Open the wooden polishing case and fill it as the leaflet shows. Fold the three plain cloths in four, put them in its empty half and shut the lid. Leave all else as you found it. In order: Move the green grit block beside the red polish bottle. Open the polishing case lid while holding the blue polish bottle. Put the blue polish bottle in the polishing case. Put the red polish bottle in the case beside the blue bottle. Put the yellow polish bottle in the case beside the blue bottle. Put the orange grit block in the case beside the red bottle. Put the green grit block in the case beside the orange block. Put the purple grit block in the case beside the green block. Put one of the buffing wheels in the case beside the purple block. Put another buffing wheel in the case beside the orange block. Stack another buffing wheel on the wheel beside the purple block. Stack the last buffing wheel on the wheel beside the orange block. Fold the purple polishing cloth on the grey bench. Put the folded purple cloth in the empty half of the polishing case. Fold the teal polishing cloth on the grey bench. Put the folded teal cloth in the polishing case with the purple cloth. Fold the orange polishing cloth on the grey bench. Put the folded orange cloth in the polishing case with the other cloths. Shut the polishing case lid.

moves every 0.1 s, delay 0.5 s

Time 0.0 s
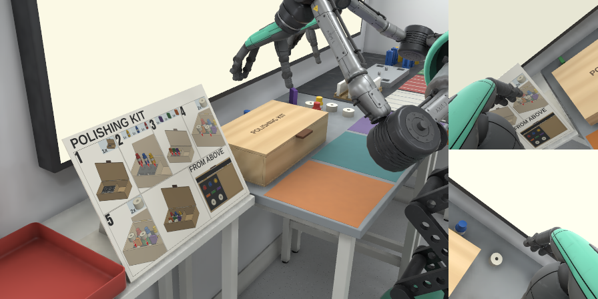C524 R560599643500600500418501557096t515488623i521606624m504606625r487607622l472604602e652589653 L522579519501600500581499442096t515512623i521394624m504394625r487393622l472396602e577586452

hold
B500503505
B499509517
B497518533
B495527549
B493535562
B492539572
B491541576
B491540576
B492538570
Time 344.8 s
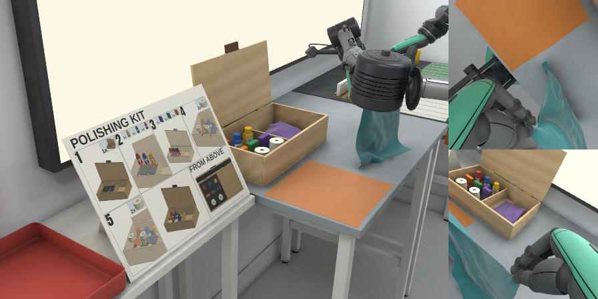C524 R627607610489594468406501534000t515544625i524550625m506551627r490543556l478542551e739571611 L595607565564550558507420560000t515458624i524451625m506451626r490457556l478458551e568564468

R488512508501503501500 L488512508
R488512509500503500500 L488512508
R488512508500504500500 L488512508
R488512509500504500500 L487512508
R488512508501504500500 L487512508e503502511
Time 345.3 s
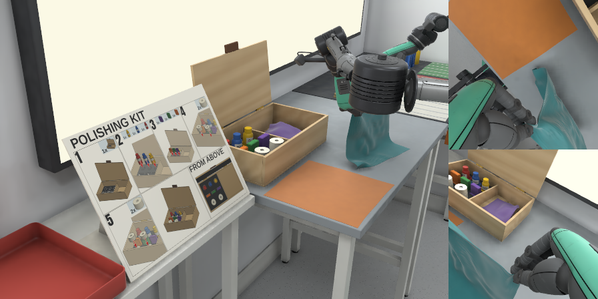C524 R620614615487594468408501539000t515544625i524550625m506551627r490543556l478542551e733581613 L589614570564550558507420560000t515458624i524451625m506451626r490457556l478458551e569567473

R488512509501503500500 L488512508
R488512508500503500500 L488512509
R488512508500503501500 L488512508
R489511508500504501500 L488511508
R490511508 L489510507
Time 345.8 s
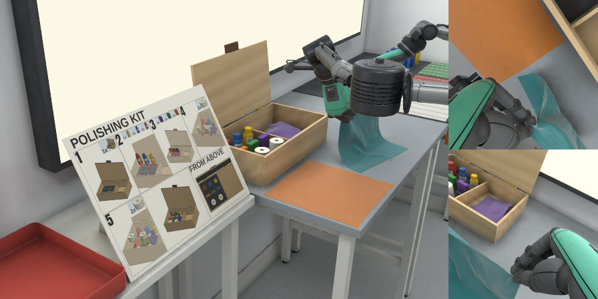C524 R614620619485594470411500545000t515544625i524550625m506551627r490543556l478542551e727588613 L582621575564549559507420560000t515458624i524451625m506451626r490457556l478458551e570570478

R492508505500502500500 L492508506
R495505504501502500500 L494506504
R497502502 L497502502500499501500
L499500500
hold
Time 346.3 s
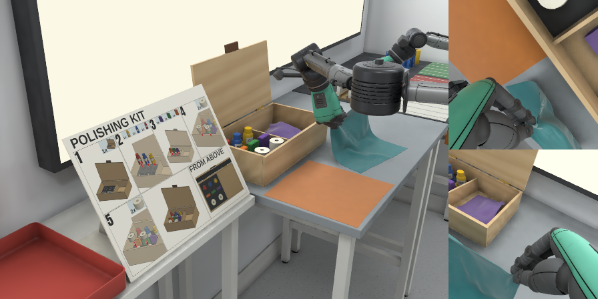C524 R608626624483594470413500549000t515544625i524550625m506551626r490543556l478542551e721593613 L577626579564549559507420560000t515458624i524451625m506451626r490457556l478458551e573573484

hold
hold
hold
Le500507500
Le501514500
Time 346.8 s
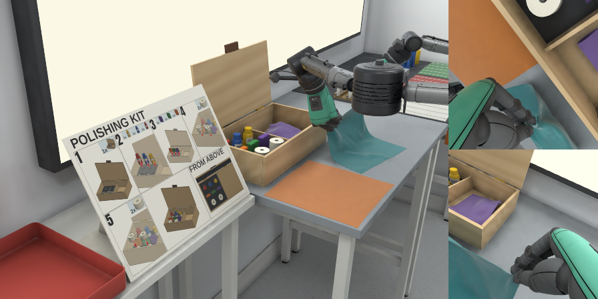C524 R607627624483594471414500551000t515544625i524550625m506551626r490543556l478542551e720595613 L575627580563550559507420560000t515458624i524451625m506451626r490457556l478458551e574573486

Le502519500
L500500500e503519501
Le504520502
R501500499 L501500500e503517501
R504500497501502502500 L502500499500500501500e501511497
R507500494503503504500 L503501497501499503500
R510499492505505507500 L504500496501498505500
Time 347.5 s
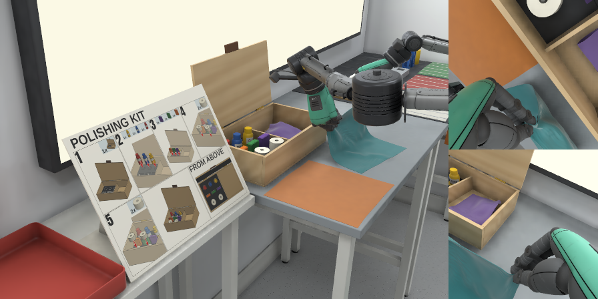C524 R607627624483594471414500551000t515544625i524550625m506551626r490543556l478542551e720595613 L575627579563550559507420560000t515458624i524451625m506451626r490457556l478458551e574580486

R512500490506506508500 L505500495501497507500
R513501488506506508500 L506501495501497507500
R513501488505506508500 L505502495501498507500
R513501488505506509500 L505502495502498506500
R513502489505506508500 L505502495501497506500
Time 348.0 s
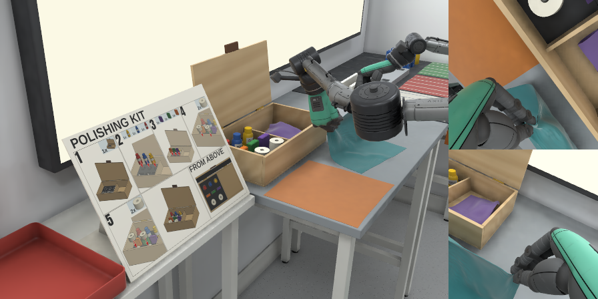C524 R609627623477594475416493554000t515544625i524550625m506551626r490543556l478542551e725593613 L576628579561552560509420559000t515458624i524451625m506451626r490457556l478458551e574585484

R512504488505505507500 L506503494500496506500
R512507488505505506500 L508505493500496506500
R513510487504504506500 L509508492499496506500
R513511487504503505500i498493498 L509510491498495506500
R512512487504503504500 L509509491498494506500
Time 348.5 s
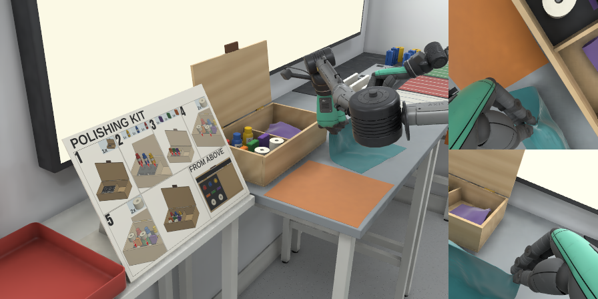C524 R615628617461591489425475561000t515544625i524550625m506551626r490543556l478542551e737582610 L579629576550557564516420558000t515458624i524451625m506451626r490457556l478458551e572585477

R512512488504503504500 L509510490498494506500
R513512488504503504500 L510510491498495506500
R513512488504503504500 L510510491497495505500
R512513488504503505500 L511511492497495505500e503512498
R511514489504503505500 L511511492497496504500e514541500
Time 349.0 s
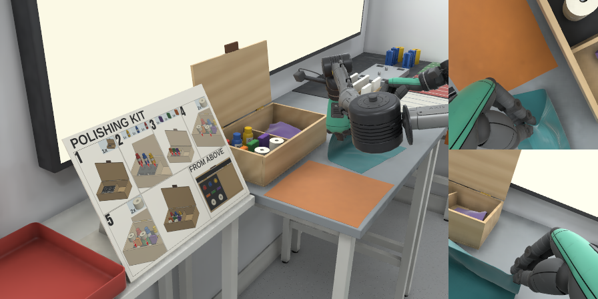C524 R621633611453588498432464564000t515543625i525549625m506550626r490543556l478542551e741574609 L582634572538563567519423561000t514458624i524451625m506451626r490457556l478458551e571586472

R510514490504502504500 L510511492497495504500e525560502
R510514490504501504500 L508512490497494503500e530560503
R510514490504501504500 L508512491497494504500e529548503
R510515490504501504500 L509512491497495503500e526538504
R509514490504501504500 L509511492497496503500e524530503
